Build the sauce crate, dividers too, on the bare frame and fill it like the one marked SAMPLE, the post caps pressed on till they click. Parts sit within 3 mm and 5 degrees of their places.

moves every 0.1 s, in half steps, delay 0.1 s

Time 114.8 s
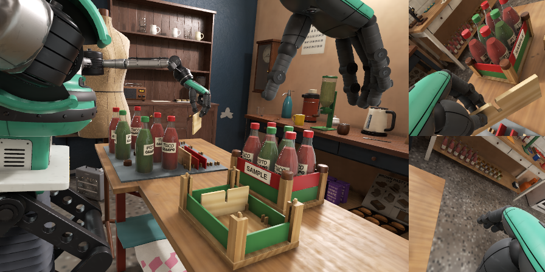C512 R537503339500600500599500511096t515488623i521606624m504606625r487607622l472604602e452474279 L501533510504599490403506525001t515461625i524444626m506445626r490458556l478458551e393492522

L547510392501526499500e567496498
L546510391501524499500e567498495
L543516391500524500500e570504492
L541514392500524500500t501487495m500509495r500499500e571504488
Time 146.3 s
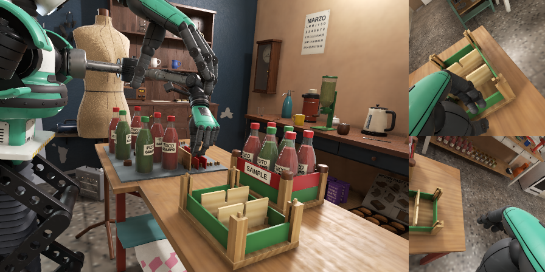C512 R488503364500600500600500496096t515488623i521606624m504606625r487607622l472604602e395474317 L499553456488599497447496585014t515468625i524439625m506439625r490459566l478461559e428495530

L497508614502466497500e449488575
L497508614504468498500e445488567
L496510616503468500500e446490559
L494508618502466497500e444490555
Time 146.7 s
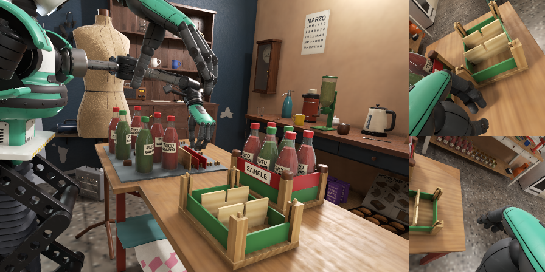C512 R489503363500600500600500496096t515488623i521606624m504606625r487607622l472604602e395474317 L498554477491600497431496572014t515468625i524439625m506439625r490459566l478461559e417493544

L493508616502466497500e442492551
L488508615502466497500e441494546
L486510616504466498500e440496542
L484508615504466498500e440496537
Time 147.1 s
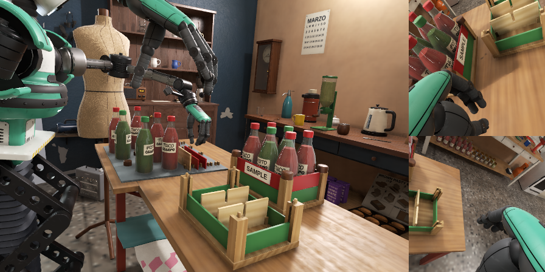C512 R489503364500600500600500496096t515488623i521606624m504606625r487607622l472604602e395474317 L497556501494600496415497553014t515468625i524439625m506439625r490459566l478461559e405492554

L480508614504466498500e441496533
L475510613502466497500e438498530
L473508613502466497500e442498526
L469510611502466497500
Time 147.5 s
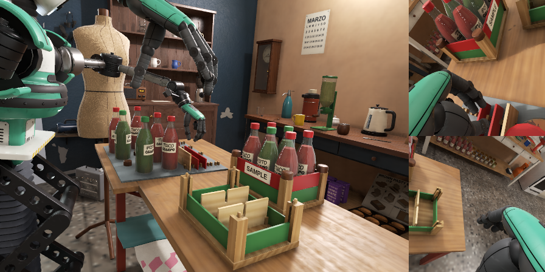C512 R489503364500600500600500496096t515488623i521606624m504606625r487607622l472604602e395474317 L493558525497600496405499530014t515468625i524439625m506439625r490459566l478461559e392491561

L468508612502466497500
L464510611504466498500
L461510609504466498500
L459510608504466498500
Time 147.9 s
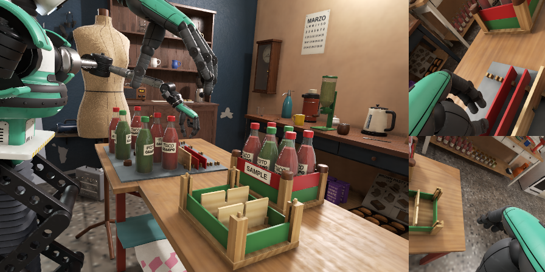C512 R488503364500600500600500496096t515488623i521606624m504606625r487607622l472604602e395474317 L486560548500600498400500506014t515468625i524439625m506439625r490459566l478461559e380492565

L459510608502466497500e448500508
L459508608502466497500e455498505
L459508608502466497500
L459508608503466500500
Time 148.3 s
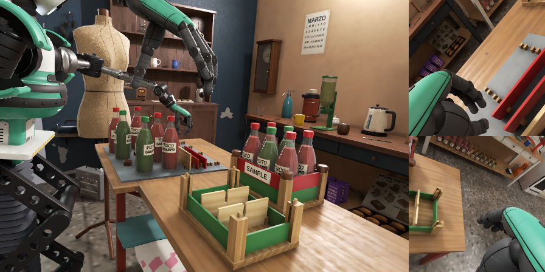C512 R488503364500600500600500496096t515488623i521606624m504606625r487607622l472604602e395474317 L477562573503600499402503479014t515468625i524439625m506439625r490459566l478461559e370493566

L459510608503466500500
L459512605502468497500
L462520594502470497500
L474532566504480498500
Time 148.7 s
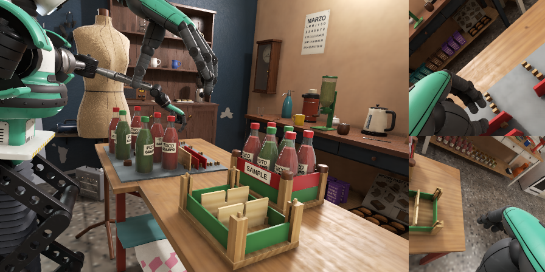C512 R488503364500600500600500496096t515488623i521606624m504606625r487607622l472604602e395474317 L469565592505600501409505460014t515468625i524439625m506439625r490459566l478461559e365494566

L490538533503490500500
L497528510
hold
hold
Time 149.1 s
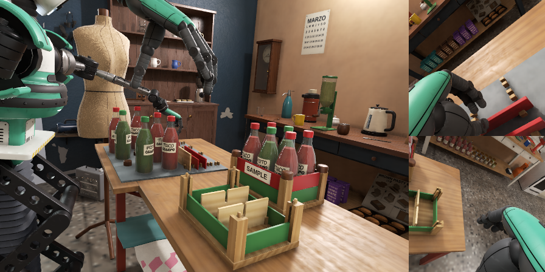C512 R489503364500600500600500495096t515488623i521606624m504606625r487607622l472604602e395474317 L467571599505600502412505453014t515468625i524439625m506439625r490459566l478461559e366496566

hold
hold
L501514498
L503526500
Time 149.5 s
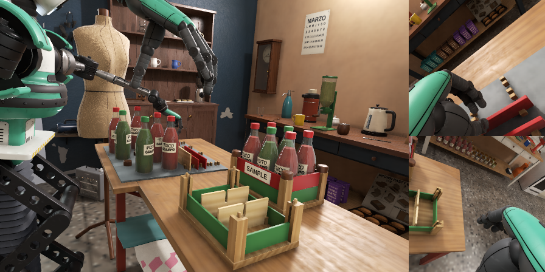C512 R488503364500600500600500495096t515488623i521606624m504606625r487607622l472604602e395474317 L467571599505600503412506453014t515468625i524439625m506439625r490459566l479461559e366496566

L503534500e516504500
L501530498e516500500
L500524500
L500518500
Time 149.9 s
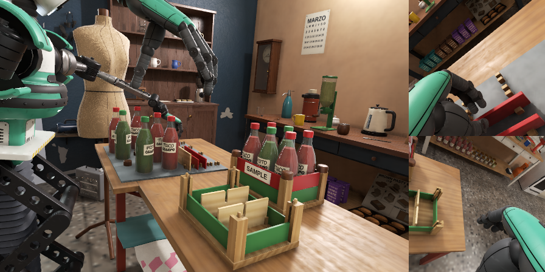C512 R489503364500600500600500496096t515488623i521606624m504606625r487607622l472604602e395474317 L467577599505600502412505453014t515468625i524439625m506439625r490459566l479461559e369496566

L500518500
L500516500
hold
hold
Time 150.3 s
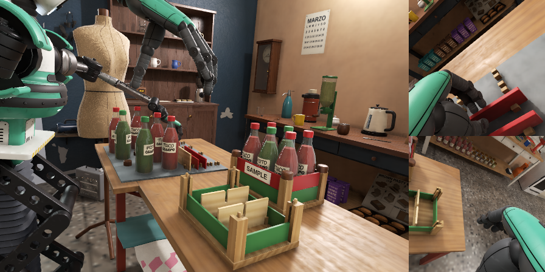C512 R489503364500600500600500496096t515488623i521606624m504606625r487607622l472604602e395474317 L467581599505600503412505453014t515468625i524439625m506439625r490459566l479461559e371497566

hold
Lt500493500i500505500m500505500
hold
Lt500493500i500506500m500505500
Lt500495500i500506500m500505500
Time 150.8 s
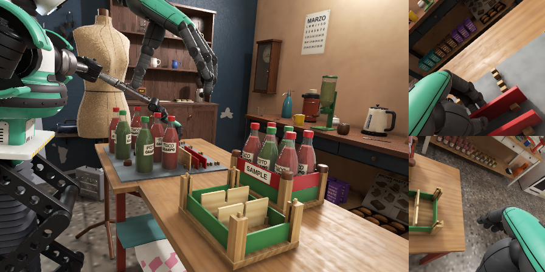C512 R488503364500600500600500496096t515488623i521606624m504606625r487607622l472604602e395474317 L467581599505600503412506453005t515463625i524443626m506443625r490459566l478461559e370497566

Lt500498499i500506500m500501500
Lt501493498i499502499m500502499
Lt501488496i498503498m500503498r500500499l500500499
Lt502483494i498504497m500505497r500500497l501500497
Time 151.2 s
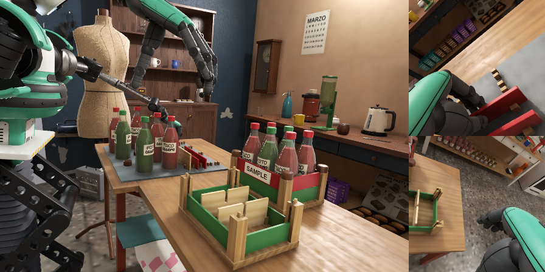C512 R488503364500600500600500496096t515488623i521606624m504606625r487607622l472604602e395474317 L467581599505600503412506453003t515463625i524445626m506445626r490459566l478461559e370497566

Li498506497
L500488500t501486495m499506497r500500497l501499497
L500464500r500500497l501499497
L506442489500504500500
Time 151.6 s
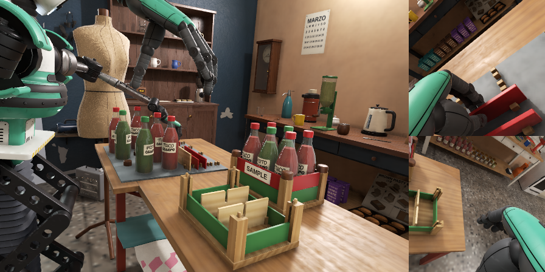C512 R489503364500600500600500496096t515488623i521606624m504606625r487607622l472604602e395474317 L467578599505600503412505453001t515461625i523444625m506444625r490460562l479460555e369497566

L514430473500510500500r500500497l500500498
L525434448500516500500
L538448423501522498500r500499497l500500498
L546460406501526498500
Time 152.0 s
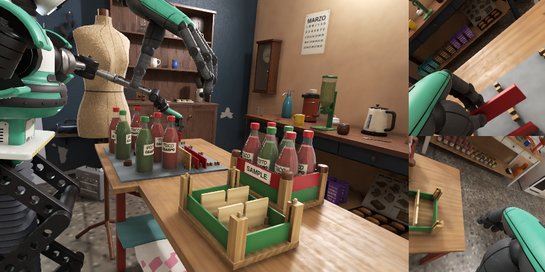C512 R488503364500600500600500495096t515488623i521606624m504606625r487607622l472604602e395474317 L471566591505600503408506461001t514461625i523444625m506444625r490460559l479460553e367494566

L549466399502528501500e528488499
L549464399502530501500r500499498l500499499e530486498
L547464397501530498500e535486497
L546466399500528500500
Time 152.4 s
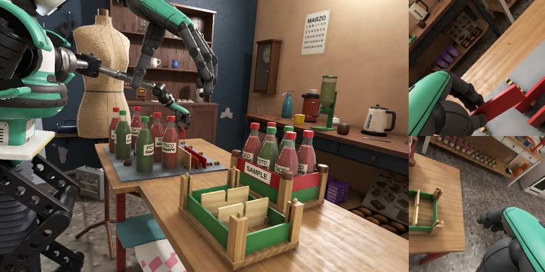C512 R489503364500600500600500495096t515488623i521606624m504606625r487607622l472604602e395474317 L481559571506600503402507480001t514461625i523444625m506444625r490458557l479460552e373492566

L546468399500528500500
L549466399501530498500r499499500l500499499
L547468397501530498500
L544468395501530498500e554486486
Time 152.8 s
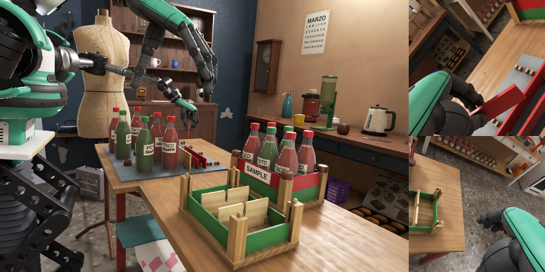C512 R488503364500600500600500496096t515488623i521606624m504606625r487607622l472604602e395474317 L490552550507600503400507501001t514461625i523444625m506444625r490458556l478459551e383490564

L540472394500530500500e560482481
L538474393502530501500
L535476390501530498500
L531482389501530498500
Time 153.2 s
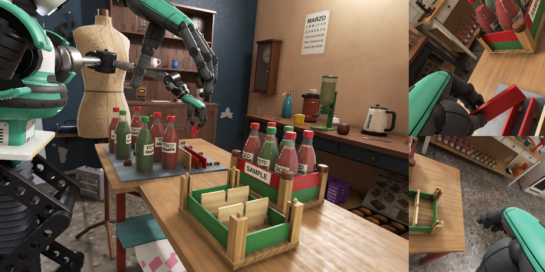C512 R489503364500600500600500495096t515488623i521606624m504606625r487607622l472604602e395474317 L499546527507600503403507522001t514461625i523444625m506444625r489457556l478458551e395487560

L528484390501530498500e560490468
L526486389501530498500
L523488386501530498500
L519492385500530500500
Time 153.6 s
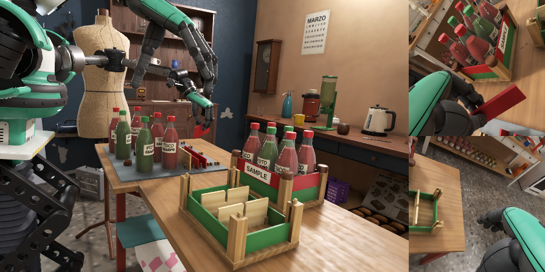C512 R488503364500600500600500495096t515488623i521606624m504606625r487607622l472604602e395474317 L504543504509600503410507543001t514461625i523444625m506444625r489457556l478458551e407486553

L516492385501530498500e559498454
L512496385501530498500e555498452
L510498383501530498500e553500448
L512498385501530498500
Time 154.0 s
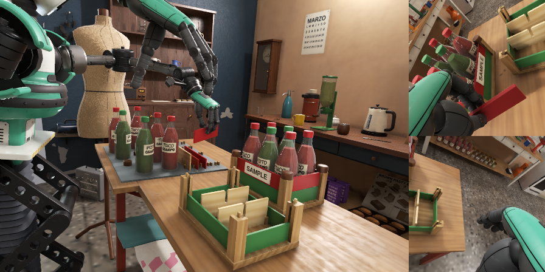C512 R489503364500600500600500495096t515488623i521606624m504606625r487607622l472604602e396474317 L507543480509600502421506561001t514461625i523444625m506444625r489457556l478458551e418486542

L512498385501530498500
L510500383501530498500
L510500383501530498500e550514423
L509504388501528498500e544512420
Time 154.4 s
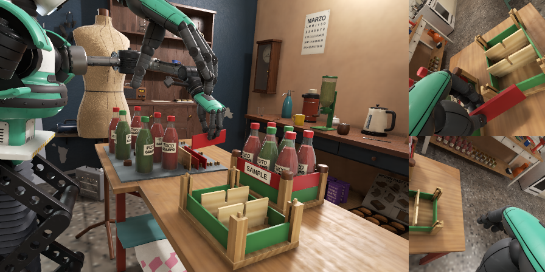C512 R488503364500600500600500495096t515488623i521606624m504606625r487607622l472604602e396474317 L509543456510599501436505577001t514461625i523444625m506444625r489457556l478458551e429489528

L509512395500526500500e538518418
L507526419500520500500
L506536454500512497500
L502534484
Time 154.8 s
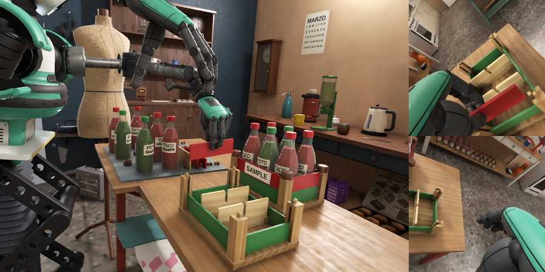C512 R489503363500600500600500495096t515488623i521606624m504606625r487607622l472604602e395474317 L511546437510600501450504586001t514461625i523444625m506444625r489457556l478458551e435493514

L500518497
L499504502500500500500
hold
hold
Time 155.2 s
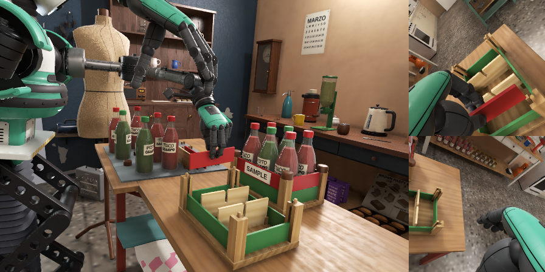C512 R488503364500600500600500496096t515488623i521606624m504606625r487607622l472604602e395474317 L511550436510599501451505587001t514461625i523444625m506444625r489457556l478458551e435495514

L499504502497500498500
L498508503497500495500
L498512503497500495500t501488496m500507496
L496512502497500495500
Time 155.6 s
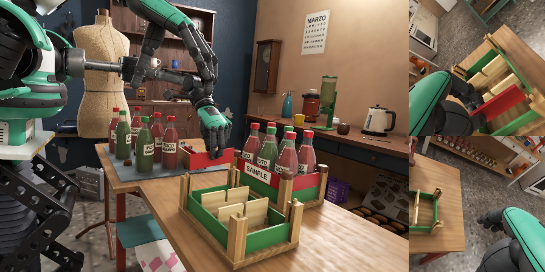C512 R488503364500600500600500496096t515488623i521606624m504606625r487607622l472604602e395474317 L511551436513599499451507587001t514461625i523444625m506444625r489457556l478458551e434496515

L497514500
L500514500
L500512500
L500512500
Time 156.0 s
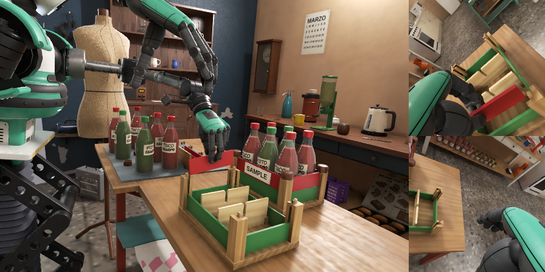C512 R488503363500600500600500495096t515488623i521606624m504606625r487607622l472604602e395474317 L511554436514599498451509587001t514461625i523444625m507445625r489457556l478458551e434498516

L500512500
L500512500
L499510502
L499508502
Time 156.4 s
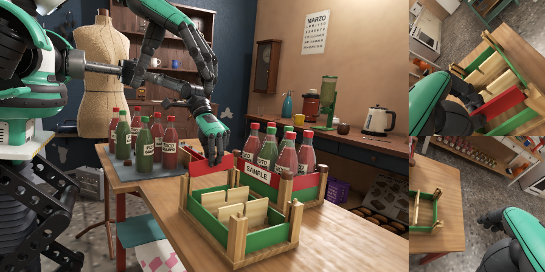C512 R488503364500600500600500495096t515488623i521606624m504606625r487607622l472604602e395474317 L511557436514599498451509587001t514461625i523445625m507444625r489457556l478458551e434499516

L500506500
L500506500499500502500
L500506500498500503500
L500508500498500503500
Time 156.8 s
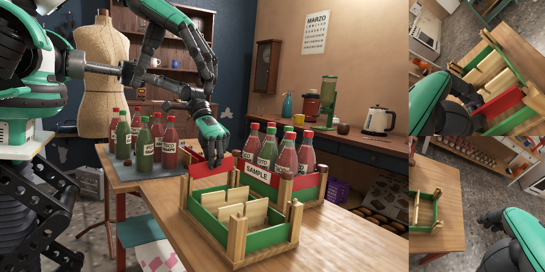C512 R488503363500600500600500496096t515488623i521606624m504606625r487607622l472604602e395474317 L511558436513599497451509587001t514461625i523445625m507444625r489457556l478458551e434500516

L502510501498500506500
L502510501497500508500
L503510502495500506500
L503512502496500505500
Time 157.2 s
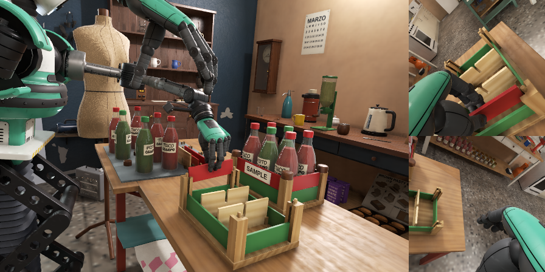C512 R488503363500600500600500495096t515488623i521606624m504606625r487607622l472604602e395474317 L511560437509599495451509587001t514461625i523445625m507444625r489457556l478458551e434503514

hold
hold
L500498500500500500500
L500500500
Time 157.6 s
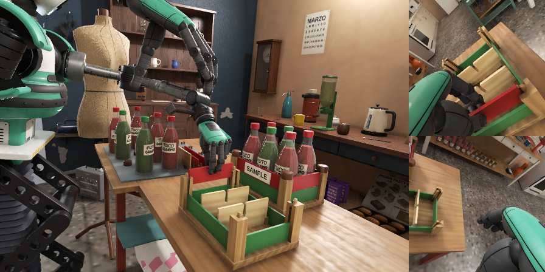C512 R489503363500600500600500496096t515488623i521606624m504606625r487607622l472604602e395474317 L511562437507600494451509587001t514461625i523445625m507444625r489457556l478458551e434504514

hold
hold
L500508500500500503500
L501518498502498504500
L501524498503498505500e504502485
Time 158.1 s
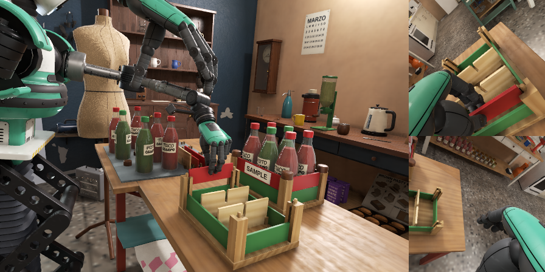C512 R488503364500600500600500495096t515488623i521606624m504606625r487607622l472604602e395474317 L511563437506600494451508587001t514461625i523445625m507444625r489457556l478458551e434505512

L501522498
L500518500
L500512500t501490497i500504499m499505498
L500506500t500497499i500501499m500502499
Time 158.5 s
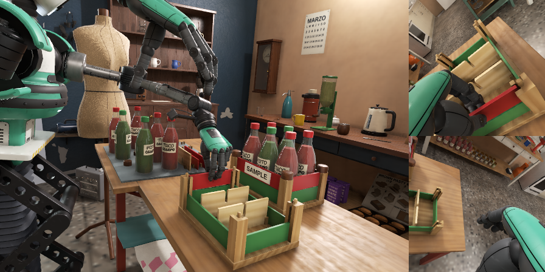C512 R489503363500600500600500496096t515488623i521606624m504606625r487607622l472604602e396474317 L512567437504600496450506586001t514461625i523445625m507444625r489457556l478458551e434506511

Lt500501500i500499500m500499500
L500504500t500501500i499499500m500499500
Lt500502500i500498500m500498500
Lt500502500i500497500m500497500
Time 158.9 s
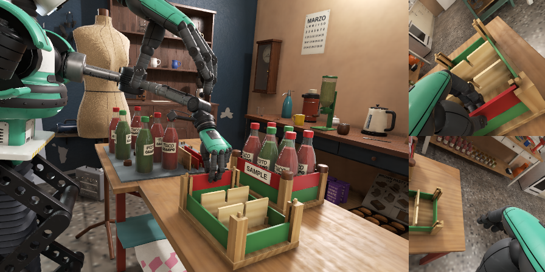C512 R488503363500600500600500495096t515488623i521606624m504606625r487607622l472604602e396474317 L512568437505600496450506586005t514463625i523443625m506443625r489457556l478458551e434506511

Lt500506500i500495500m500495500r500501501l500501501
Li500497500r500502504
Lt501503499m500499500r500501504l500501504
Lr500501507l501502505
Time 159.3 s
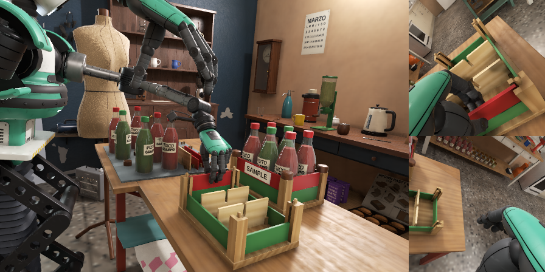C512 R488503364500600500600500495096t515488623i521606624m504606625r487607622l472604602e396474317 L512568437505600496450506586014t514468625i523439625m506438625r490459558l478459552e434506511

Ll501501506
Lr500501505
Lr500500502l501500503
Lm500499500r500500501
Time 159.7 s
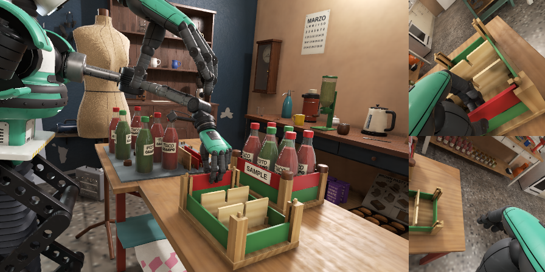C512 R488503363500600500600500496096t515488623i521606624m504606625r487607622l472604602e396474317 L512568437505600496450506586014t515468624i523439625m507439625r490460566l479461559e434506511

Lr500500501
L500494500
L500476500
L499454504500498500500
L496442522500494500500
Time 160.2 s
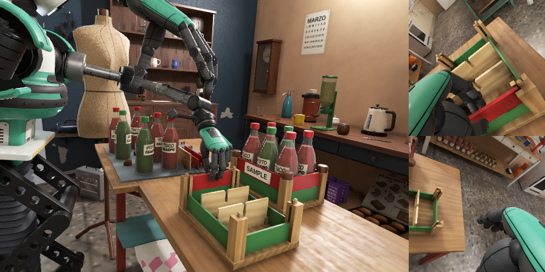C512 R489503363500600500600500496096t515488623i521606624m504606625r487607622l472604602e396474317 L512564437505600496449506586014t515468624i523439625m507438625r490460566l479461559e434504512

L491444547499488502500
L488464577496480502500t500496499i500502499m500502499r500500499e476466573
L485488600496474502500t500499500i501500500m500501500r501500500e465474584
L484502612495472503500t500497500i500501500r500500499e455484587
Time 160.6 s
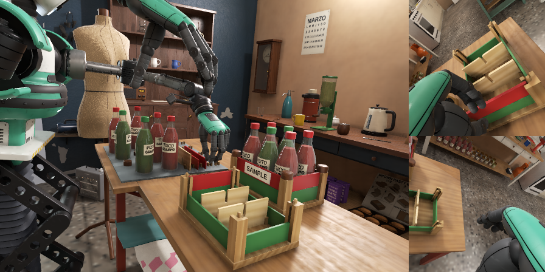C512 R489503363500600500600500496096t515488623i521606624m504606625r487607622l472604602e396474317 L510556451505600495439507579011t515466624i524440625m507439624r490460566l479461559e430497526

L481506612495472503500t501494498i499502499m500502499r500500498l500500498e450492580
L484506612495472503500t501490497i499505498m499505498r500500497e448492573
L482506610496472502500t500503501i500499501m500500501r500500501l500500501e444492568
L481508612496472502500e444496562
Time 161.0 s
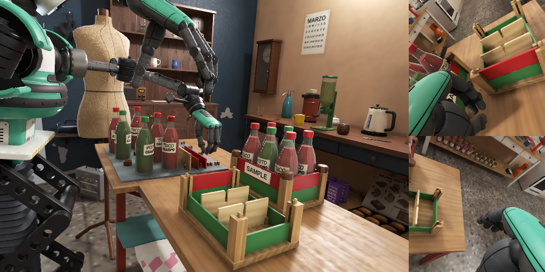C512 R488503363500600500600500496096t515488623i521606624m504606625r487607622l472604602e396474317 L506557474505600491424509564002t516460622i523443624m506442624r490460564l479461558e419496542

L483506613496472502500e440496557
L481506612495472503500e441496550
L478506610495472503500m500499500e439498546
L475506610496470502500e436498544
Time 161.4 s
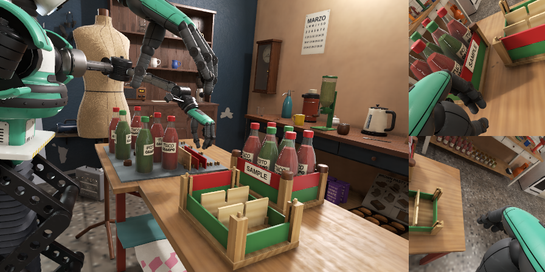C512 R489503364500600500600500496096t515488623i521606624m504606625r487607622l472604602e395474317 L502558497506599489412511547012t515467624i524440626m506440626r490460566l479461560e407495553

L472508610496470502500e434500539
L469506608494470501500e434498535
L465506607493472502500e433498531
L462506607495472503500
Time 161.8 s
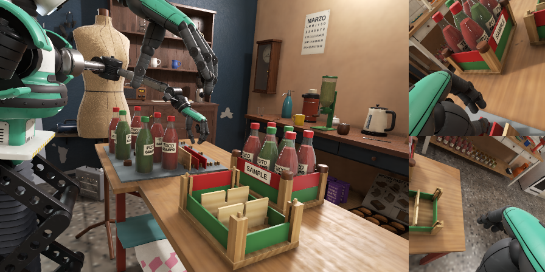C512 R488503364500600500600500496096t515488623i521606624m504606625r487607622l472604602e396474317 L496560519508599486404511527013t515467624i524440626m506439625r490460566l479461560e393495561

L461504604496472502500
L457508604496470502500
L453508603495470503500
L451506601495472503500
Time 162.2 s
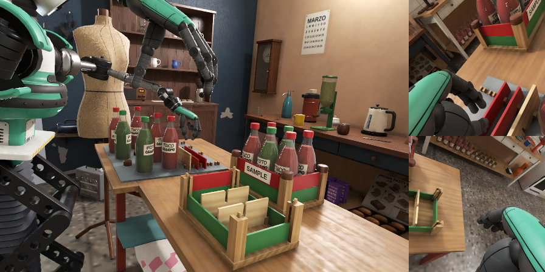C512 R488503364500600500600500496096t515488623i521606624m504606625r487607622l472604602e396474317 L488561541510598484401511506013t515467624i524440626m506439625r490460566l479461560e379495565

L450506600496472502500e440494509
L447506601496472502500
L446506598496472502500
L444506598496470502500
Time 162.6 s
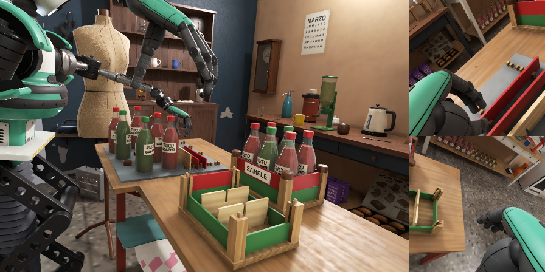C512 R488503364500600500600500496096t515488623i521606624m504606625r487607622l472604602e396475317 L477563561512598482401509486013t515467624i524440626m506439625r490460566l479461560e366495566

L444506598494470501500
L445506599493472502500
L446508598495472503500
L448512596496472502500
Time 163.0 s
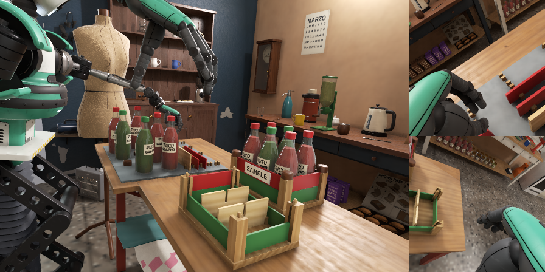C512 R488503364500600500600500495096t515488623i521606624m504606625r487607622l472604602e396475317 L466564581514597481406507465013t515467624i524440626m506439625r490460566l479461560e357496566

L452518587496474502500
L467530558499482502500
L483536528
L495526509500498500500
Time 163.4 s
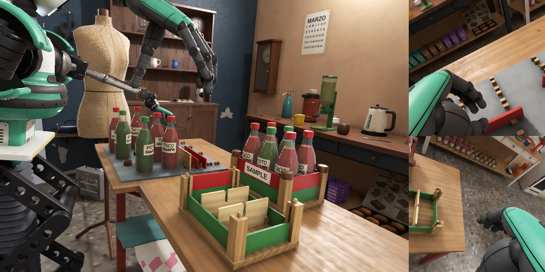C512 R488503364500600500600500495096t515488623i521606624m504606625r487607622l472604602e396475317 L459569594516597481412506453013t515467624i524440626m506439625r490460566l479461560e355496566

hold
hold
hold
L500500500
L500502500
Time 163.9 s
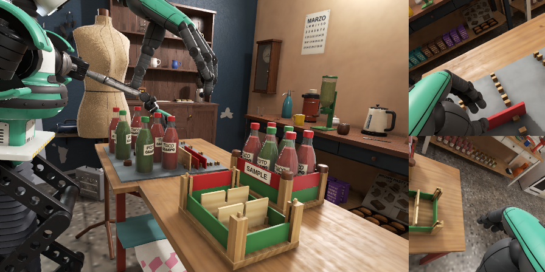C512 R488503364500600500600500495096t515488623i521606624m504606625r487607622l472604602e396475317 L459571595516597481412506453013t515467624i524440626m506439625r490460566l479461560e355497566

L501514498
L501526498
L501532498
L500530500500498500500
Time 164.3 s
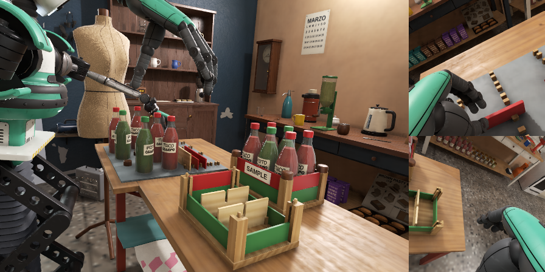C512 R488503364500600500600500495096t515488623i521606624m504606625r487607622l472604602e396475317 L459574594516597481412505453013t515467624i524440626m506439625r490460566l479461560e357497566

L500524500
L500520500
L500516500e512498501
L498516499
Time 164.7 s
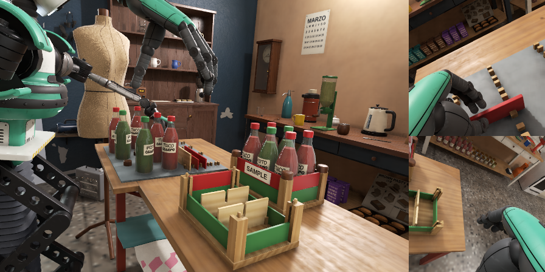C512 R488503364500600500600500495096t515488623i521606624m504606625r487607622l472604602e396474317 L459580594516597481412505452013t515467624i524440626m506439625r490460566l479461560e359498566

L500508500
hold
hold
Lt500497500i500504500m500503500
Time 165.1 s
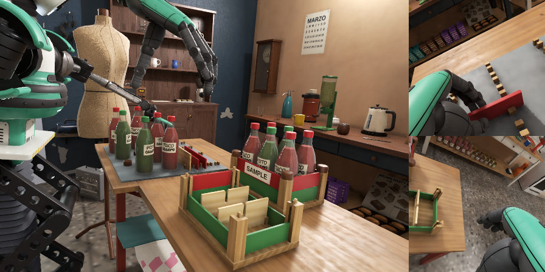C512 R488503364500600500600500496096t515488623i521606624m504606625r487607622l472604602e396474317 L459581594516597481412505452013t515467624i524440626m506439625r490460566l479461560e360498566

Lt500495500i500506500m500505500
Lt500495500i500506500m500506500
Lt500495500i500507500m500506500
Lt499500500i500502500m500506500
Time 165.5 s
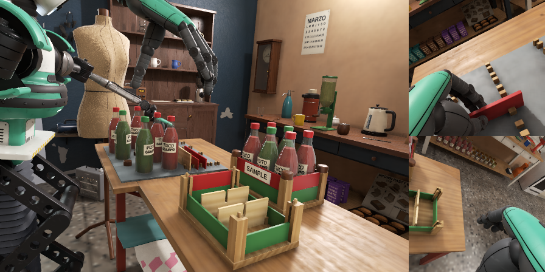C512 R488503364500600500600500496096t515488623i521606624m504606625r487607622l472604602e396474317 L459581594516597481412505452003t515464625i524445627m507445626r490460566l479461560e360498566

Lt500496499i499503499m500502499
Lt501491497i499505498m499502498r500500498l500500498
Lt502485495i499504498m499503497r500500497l501500497
Li499503498
